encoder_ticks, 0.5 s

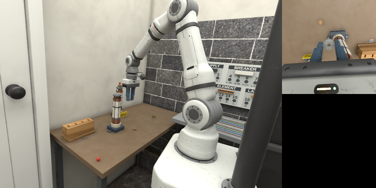R joints 24 17 114 0 49 -15, 479 -183 213, 0 0 -100, 16 99 0, 31. Torso joints 449. Base. Camera 42 585 450, 42 -88 -23, -89 -45 9
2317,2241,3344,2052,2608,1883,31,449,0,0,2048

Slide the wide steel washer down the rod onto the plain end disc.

2261,2206,3250,2053,2738,1938,22,449,0,0,2048
